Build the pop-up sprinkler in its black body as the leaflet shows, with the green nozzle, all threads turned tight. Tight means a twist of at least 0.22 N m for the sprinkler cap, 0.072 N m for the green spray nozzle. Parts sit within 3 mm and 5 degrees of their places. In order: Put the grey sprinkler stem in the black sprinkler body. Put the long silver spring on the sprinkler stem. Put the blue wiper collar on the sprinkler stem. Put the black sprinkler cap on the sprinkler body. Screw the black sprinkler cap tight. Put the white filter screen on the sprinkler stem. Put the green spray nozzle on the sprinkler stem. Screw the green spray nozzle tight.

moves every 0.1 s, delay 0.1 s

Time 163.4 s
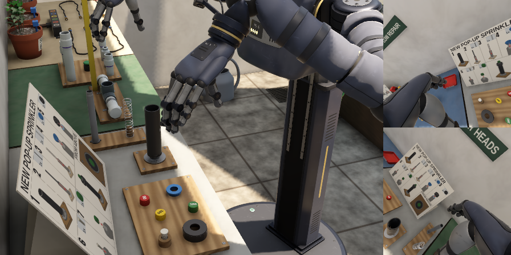C531 R456607546500600500421500439096t515488623i521606624m504606625r487607622l472604602e446584632 L500607443500600500579500561096t515512623i521394624m504394625r487393622l472396602e588597435

hold
B497500494
B488500480
B478501461
R502498505 L501497505 B470501447
B467502443
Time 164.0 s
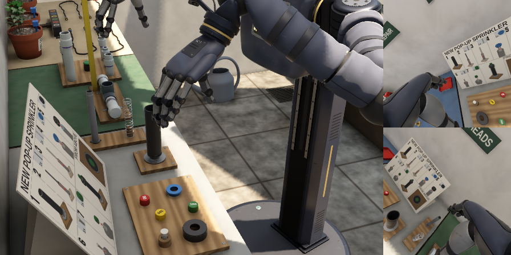C531 R460607561500600500415501447096t515488623i521606624m504606625r487607622l472604602e459584649 L494608454500600501585500553096t515512623i521394624m504394625r487393622l472396602e581597439

B470501448
L500501498 B478501462
L499503495 B489500482
R498502495
L499502496
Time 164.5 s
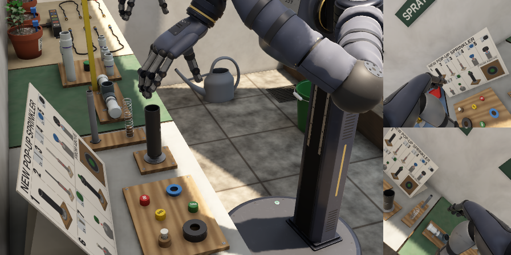C531 R468606581500600500409500458096t515488623i521606624m504606625r487607622l472604602e477584667 L490607471500600500590500543096t515512623i521394624m504394625r487393622l472396602e573597444

hold
hold
hold
R500499500
hold
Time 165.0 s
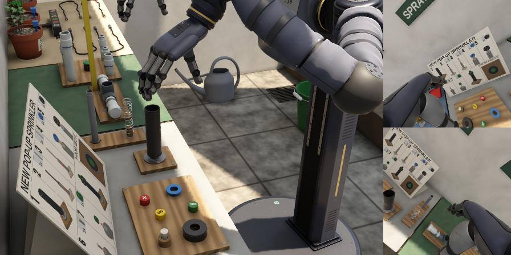C531 R468607580500600500410500457096t515488623i521606624m504606625r487607622l472604602e476584667 L490607470500600500590500543096t515512623i521394624m504394625r487393622l472396602e573597444

hold
hold
hold
hold
Ri498500500m500487500r500495501
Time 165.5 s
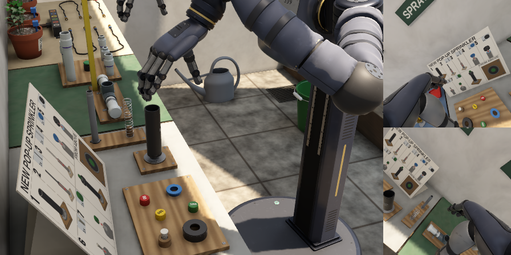C531 R467607580500600500410500457096t515488623i521606624m504606625r487607622l472604602e476584667 L490607470500600500590500543096t515512623i521394624m504394625r487393622l472396602e573597444

Ri496500500m500461491r500472499l501485506
Ri495500500m501444468r501441477l505454502
Rm502456454r502443452l507438477
Ri498500500m502480462r504469449l505456453
Rl502485461
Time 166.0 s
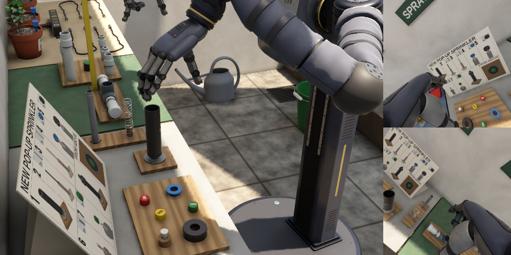C531 R467607580500600500410500457071t515488623i516604624m506544581r490540577l478539580e476584667 L490607470500600500590500543096t515512623i521394624m504394625r487393622l472396602e573597444

Rm500499494l501500480
hold
Rm500500499
Rl500500499 Li501500500r500505501
Rr500501499 Lm501500500r500528499l501515506
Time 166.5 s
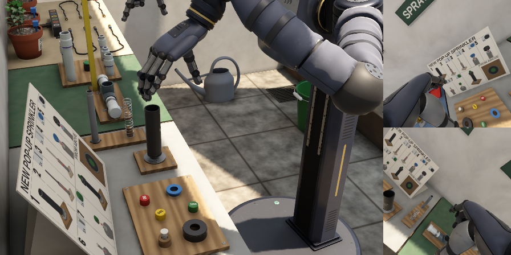C531 R467607580500600500410500457072t515488623i515606624m506544574r490540567l479539560e476584667 L490607470500600500590500543096t515512623i521394624m504394625r488394622l472396602e573597444

Li502500500m502500500r501559478l505546502
Lr502557452l507562477
Lr503531449l505544453
Ll502515461
Ll500500480
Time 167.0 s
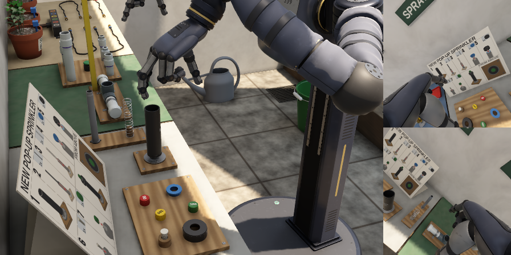C531 R467607580500600500410500457072t515488623i515606624m506544574r490540566l479539560e476584667 L490607470500600500590500543096t515512623i523394624m506394625r490460569l478462566e573597444

hold
R499501499t500506502i500494502 L500501501500501500500t500494501i500510501m500507500r500500499l501500497
R495504495t500512502i500489502 L500504502500503500500t500488501i500515501m500512500
R489509489500501500500t500511501i500488501 L501508504500508500500t500488501i501513500m500512500
R481516481500502500500t500511500i500489500 L501514507500514500500t500487500i501511500m500512500
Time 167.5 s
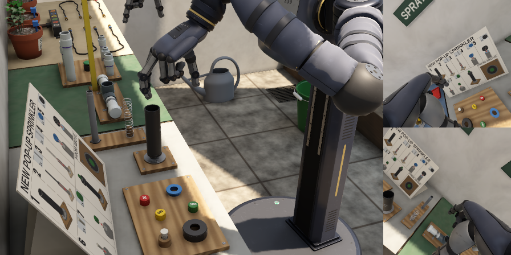C531 R465608578500600500409500458055t515498625i515594626m506544574r490540566l479539560e475585665 L490609471500600500593500538079t515501624i523409625m506405625r490460566l479461560e574598444

R474522474500503500500t500509499i500490499 L502521510500519500500t500489500i500505500m500511500
R469526469500503500500t500510500i500489500 L502528513500525500500t500495500i500504500m500505500
R467528467500504500500t500511500i500488500 L502532516500529500500t500498500i500501500
R466529466500504501500t500511500i500495500e489510471 L503533517501531500500t500492500i500505500m500503500r500500499l500500499
R466529467500504501500t500509500i500495500 L503531516501529500500t500499500i500501500m500501500r501500500l501500500
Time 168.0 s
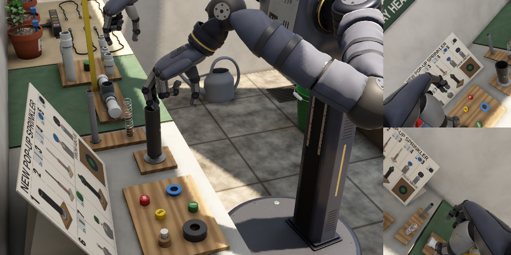C531 R449622562501600500407501463031t515514625i515578625m506544574r490540566l479539560e469591651 L491624478500600500600500492060t515490624i524416625m506414625r490460566l479461559e582606443

R466528467499503501500t500503499i500493499l500500499 L502528512500524500500m500501500l501500500
R467528468499503501500t500498500i500499500 L501523509500517500500t500503500
R470527471500503501500t500505499i500494499 L501518505t500501500i500499500r499500500
R476524477500503501500t501519497i502483497m500500497r500500498l501501498 L501512502500503500500
R487520487t500501500i500499500m500499500r500500501l501500500
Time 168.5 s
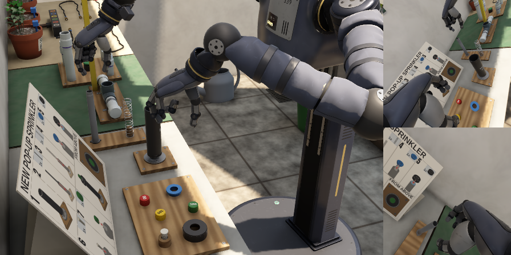C531 R432637547501600501405501469016t515525623i516567624m506544573r490541565l479539559e466597635 L492635482500600500594499466060t515491624i524416625m506415625r490460566l479461560e584610444

R495513495i499507501m500500501r500500501
R499506500
hold
hold
hold
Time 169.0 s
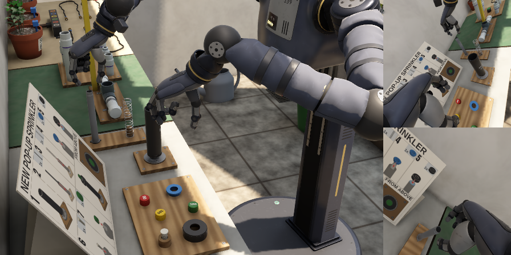C531 R431640546500600500405500469025t515519624i515574625m506544574r490540566l479539559e466599634 L492635482500600500594499466060t515491624i524416625m506415625r490460566l479461560e584610444

R500505499t500506500i500496500
R500510499 L500500500
R500516499t500505500i500496500e500503499
R500520499t500504500i500496500
R500518500t500503500i500496500
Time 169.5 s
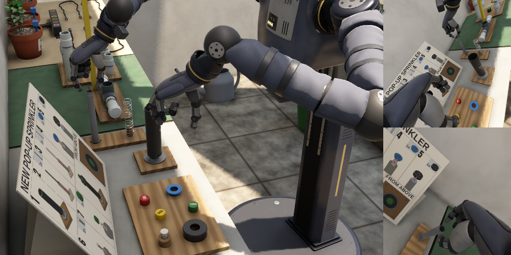C531 R431646545500600500405500469016t515526624i515569625m506544574r490540566l479539559e466601633 L492635482500600500594499466060t515491624i524416625m506415625r490460566l479461560e584611444

R501513500t500503500i500496500
R500506500t500504500i500496500
Ri500496500
R500500500t500504500i500495500
Rt500504500i500495500
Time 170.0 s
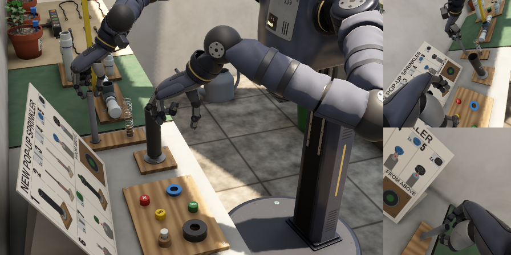C531 R431650545500600500405500469008t515531624i516563625m506544574r490540566l479539559e466603633 L492635482500600500594500466060t515491624i524416625m506415625r490460566l479461560e584611444

Rt499504500i500495500
Rt500502499i500497499m500500499r500500499
Rm500500498r500500498l500500499
R500494500m500500497l500500498
R500487500r500500498
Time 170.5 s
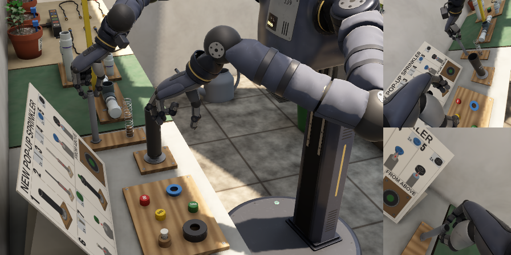C531 R431649545500600500405500469007t515531624i515561625m506544572r490540564l479539558e466603633 L492635482500600500594499466060t515491624i524416625m506415625r490460566l479461560e584611444

R500481500
R501477501
R501470500
R503464499
R510456497499500502500e499479498
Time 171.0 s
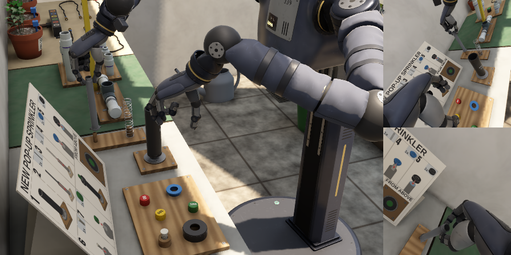C531 R431635545500600500405500469007t515531624i515561625m506544571r490540563l479539557e465597633 L492635482500600500594499466060t515491624i524416625m506415625r490460566l479461560e584611444

R519451495498500504500e499475496 Le500497500
R527450493498500505500e500474494
R533454492498500506500 Le502500499
R540463489498500508500
R548475487497500510500
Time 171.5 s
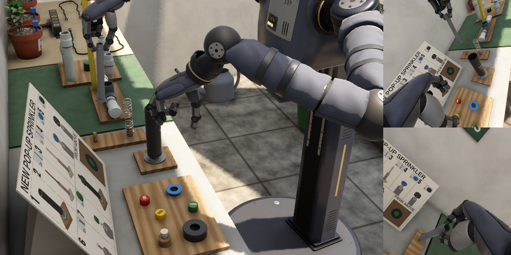C531 R446611541489599496405488470007t515531624i515561625m506544571r490540563l479539557e465584629 L492635482500600500594500466060t515491624i524416625m506415625r490460566l479461560e584610444

R554488486496500511500
R556496485496500511500e503487470
R556500485496500511500e507472467
R554501486497500511500e512460464
R548501488497500510500e517459463
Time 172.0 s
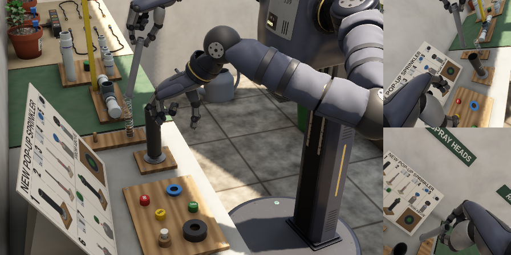C531 R474608532468594489410466471007t515531624i515561625m506544571r490540563l479539557e468572613 L492635482500600500594499466060t515491624i524416625m506415625r490460566l479461560e584610444

R541502490497500508500e520464464
R530504492498500505500e518472472
R520505495499500503500e515478480
R510504498500500502500e511485489
R504502499e507490495
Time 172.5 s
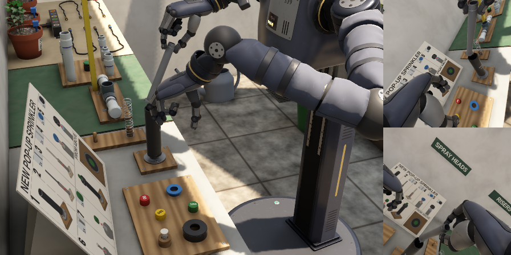C531 R488610528458590487414456472007t515531624i515561625m506544571r490540563l479539557e477558599 L492635482500600500594499466060t515491624i524416625m506415625r490460566l479461560e584610444

Re503495499
R500500500
hold
hold
R500503500e501497500
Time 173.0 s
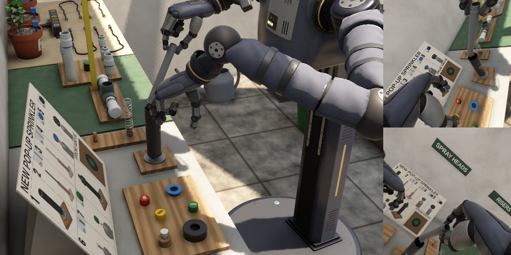C531 R488610528459590487414457472007t515531624i515561625m506544571r490540563l479539557e477557599 L492635482500600500594500466060t515491624i524416625m506415625r490460566l479461560e584610444

R499506500e503495499
R499507500e503494499
R501506500e504494498
R503505501e505493497
R505504502e506492496
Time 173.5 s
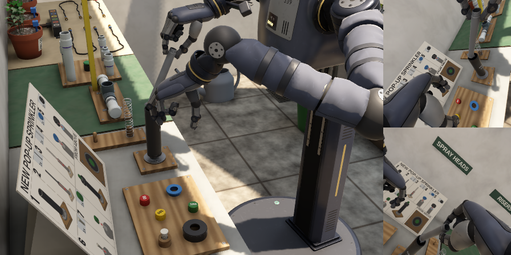C531 R488614528459590487414457472007t515531624i515561625m506544571r490540563l479539557e479554598 L492635482500600500594499466060t515491624i524416625m506415625r490460566l479461560e584610444

R506503502e506492496
R506504502e506493496
R504505502e504496496
R502505501
R497505499500500497500
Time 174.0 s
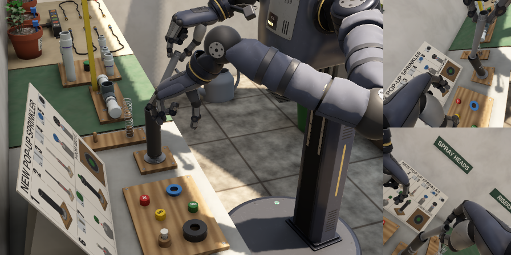C531 R491616529459590487414456472007t515531624i515561625m506544571r490540563l479539557e482551596 L492635482500600500594500466060t515491624i524416625m506415625r490460566l479461560e584610444

R493503498501500495500
R494501498501500496500
hold
R500500500
hold
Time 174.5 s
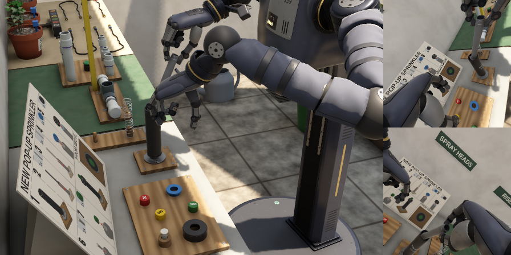C531 R489617528463592488412461472007t515531624i515561625m506544571r490540563l479539557e480552598 L492635482500600500594499466060t515491624i524416625m506415625r490460566l479461560e584610444

R499500500500500499500
R496500499501500497500
R491500498502500493500
R485501495504500488500
R479503493506500485500
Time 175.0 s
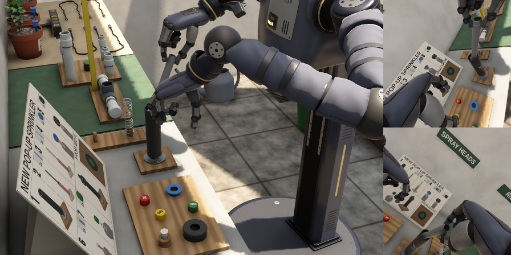C531 R486617527473596491409471471007t515531624i515561625m506544571r490540563l479539557e477554602 L492635482500600500594500466060t515491624i524416625m506415625r490460566l479461560e584610444

R476507492506500483500
R476513492506500483500
R479524493505500485500e490519506
R483533495503500488500e492521501
R490536497502500493500
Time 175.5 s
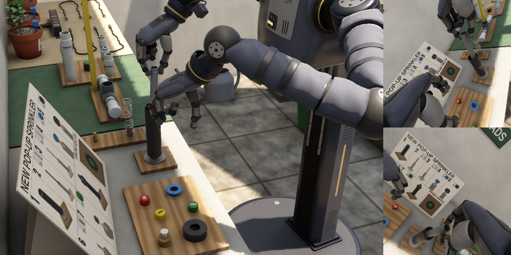C531 R475628524501600500405501470007t515531624i515561625m506544571r490540563l479539557e472564607 L492635482500600500594499466060t515491624i524416625m506415625r490460566l479461560e584610444

R496534499501500497500
R500531500
R501527500
R501520500
R500512500
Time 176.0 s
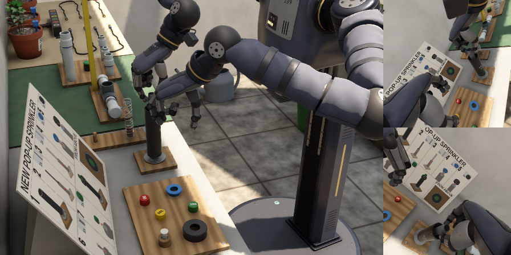C531 R474643524504600501405504470007t515531624i515561625m506544571r490540563l479539557e470573605 L492635482500600500594499466060t515491624i524416625m506415625r490460566l479461560e584610444

R500506501
hold
hold
hold
R500499500t501501500i500499500
R500497500t500501500i500499500
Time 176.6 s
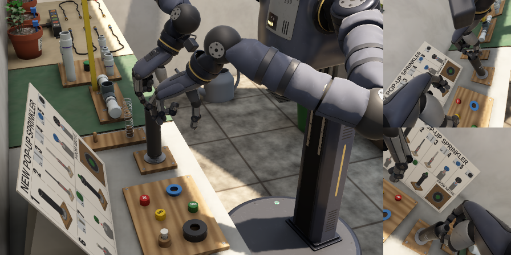C531 R474645524504600501405504470007t515531624i515561625m506544571r490540563l479539557e469574605 L492635482500600500594500466060t515491624i524416625m506415625r490460566l479461560e584610444

R500493500t500498500i500501500e501494501
R499488502t500497500i500503500e501490504
R494483510t500496500i500505500e499489514
R487482520t500492500i500510500m500500501r500500501l500500501e497490525
R479493530499500501500t500489500i500513500m500500502r500500502e494497537
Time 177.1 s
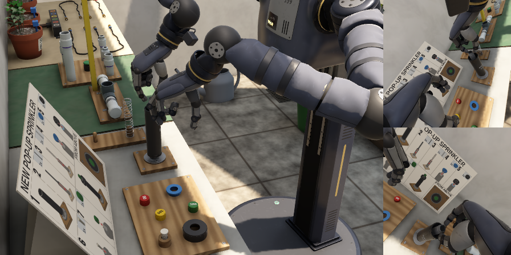C531 R473639526503600501405503470013t515527624i516565625m506544571r490540563l479539557e469570610 L492635482500600500594500466060t515491624i524416625m506415625r490460566l479461560e584610444

R474507538l500500502e493505543
R472515541500500501500m500500502e494508545
R473516540500500502500r500500501e497508543
R476516536
R480516530
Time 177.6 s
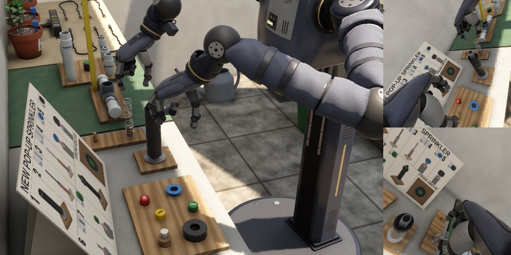C531 R459643546501600500405501470029t515517624i515577625m506544574r490540566l479539559e467573633 L492635482500600500594499466060t515491624i524416625m506415625r490460566l479461560e584610444

R488515518
R495513508
R499507501
hold
hold
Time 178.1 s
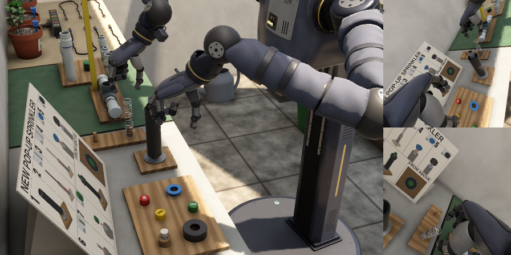C531 R455649553501600500405501469029t515517624i515577625m506544574r490540566l479539559e467577638 L492635482500600500594499466060t515491624i524416625m506415625r490460566l479461560e584610444

hold
hold
hold
hold
hold
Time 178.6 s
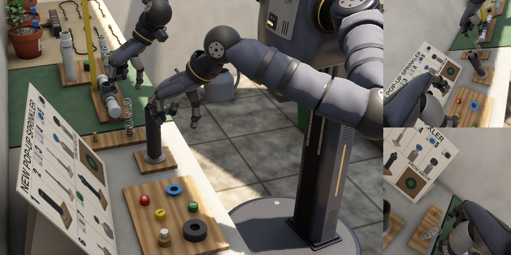C531 R455649553501600500405501470029t515517624i515577625m506544574r490540566l479539559e467577638 L492635482500600500594499466060t515491624i524416625m506415625r490460566l479461560e584610444

R500505500t500504500i500497500
R500511500t500505500i500495500
R500517500t500505500
R500519500t500504500i500495500e498509496
R500518500t500504500i500495500e498508497
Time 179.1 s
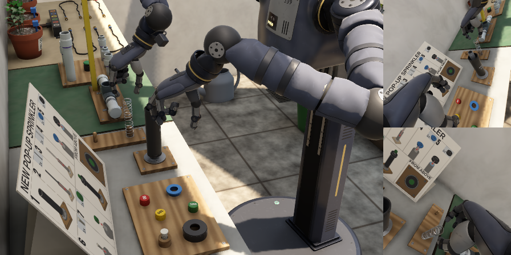C531 R455655553501600500405501470022t515521624i516572625m506544574r490540566l479539559e466580636 L492635482500600500594499466060t515491624i524416625m506415625r490460566l479461560e584610444

R501513500t500504500i500495500e499505496
R501507500t499504500i499495500
Rt500504500i500495500
Rt500504500i500495500
R500500500t500504500i500494500
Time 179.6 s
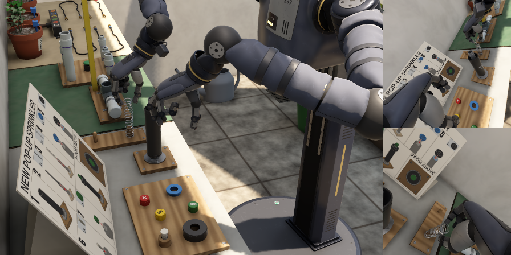C531 R455659553501600500405501470012t515527624i515565626m506544574r490540566l479539559e466582635 L492635482500600500594499466060t515491624i524416625m506415625r490460566l479461560e584610444

Rt500501500i500498500
Rt500503499i500496499m500500498r500500499l500500499
Rm500500497r500500497l500501498
Rt500506499i501494499m500500497
Rm500500497r500500498l501501498
R500499500
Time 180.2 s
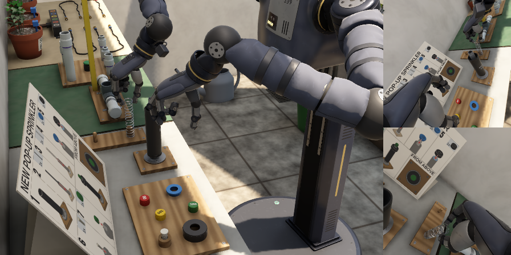C531 R455659553501600500405501470010t515528625i515563626m507544571r490540563l478540557e466582635 L492635482500600500594499466060t515491624i524416625m506415625r490460566l479461560e584610444

R500494500r499501499
R500488500
R500482500
R501477500
R501471500
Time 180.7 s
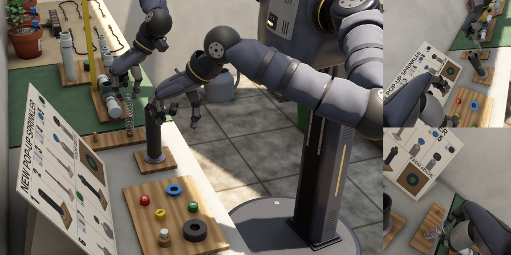C531 R455654553501600500405501470010t515528625i515563626m507544570r490541562l479540556e467578637 L492635482500600500594499466060t515491624i524416625m506415625r490460566l479461560e584610444

R501465499e504481505
R502456496e506474503
R504449494e507472500
R506446491e508472498
R508446489e508473494
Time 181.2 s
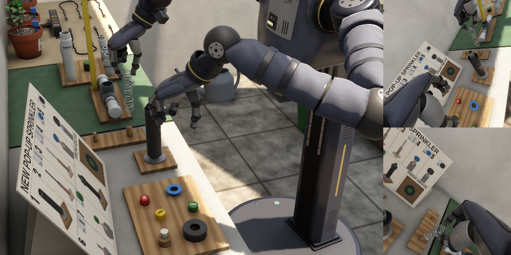C531 R456631551501600500405501470010t515528625i515563626m507544570r490541562l479540556e470566638 L492635482500600500594499466060t515491624i524416625m506415625r490460566l479461560e584610444

R513453482e507476484
R519461473e507478473
R524472466e507481464
R526481462e507484460
R526490464e507489460
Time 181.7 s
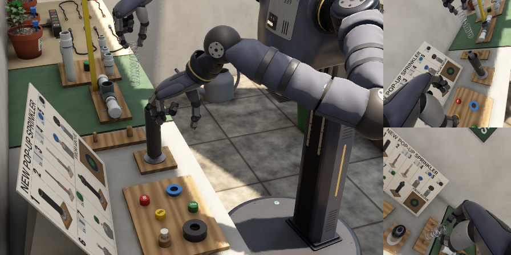C531 R465610538501600500405501470010t515528625i515563626m507544570r490541562l479540556e474555623 L492635482500600500594499466060t515491624i524416625m506415625r490460566l479461560e584610444

R523497468e507494464
R517502476
R511504484
R506504492
R502503497
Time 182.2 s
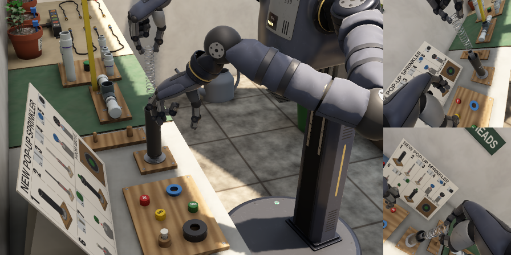C531 R475610524501600501405501470010t515528625i515563626m507544570r490541562l479540556e476553609 L492635482500600500594499466060t515491624i524416625m506415625r490460566l479461560e584610444

hold
R500500500
hold
hold
R501502498
